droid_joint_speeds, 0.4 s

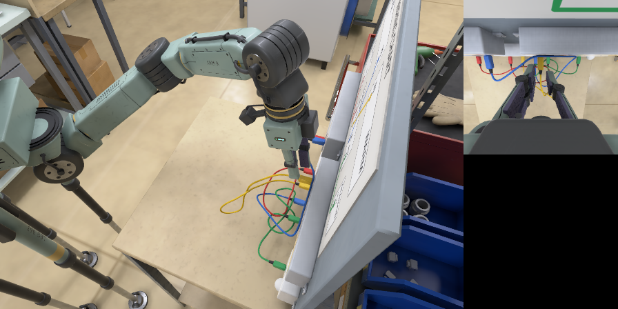R joints -14 115 69 70 -102 -104 -25, 755 -266 237, 20 -16 -97, -62 -78 0, 20. Torso joints 618. Base. Camera 569 -545 716, 12 58 -81, 96 -26 -4

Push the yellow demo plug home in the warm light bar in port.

[0.02, 0.00, 0.01, -0.02, 0.01, 0.00, 0.01, 0.83, 0.000, 0.000, 0.000, 0.000]
